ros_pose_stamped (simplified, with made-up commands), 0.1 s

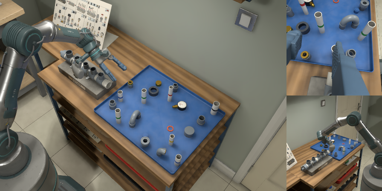R 621 -100 157, 2 -72 -69, -97 16 -18, 62. Base. Camera -78 -778 1209, 51 37 -78, 59 -81 1
pose: {position: {x: 0.6208, y: -0.1001, z: 0.1568}, orientation: {x: 0.570, y: -0.723, z: 0.312, w: 0.235}}
gripper: {position: 0.0624}
base: {forward: 0.0000, left: 0.0000, turn_left: 0.000}

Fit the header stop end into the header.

pose: {position: {x: 0.6223, y: -0.1593, z: 0.1505}, orientation: {x: 0.574, y: -0.724, z: 0.297, w: 0.243}}
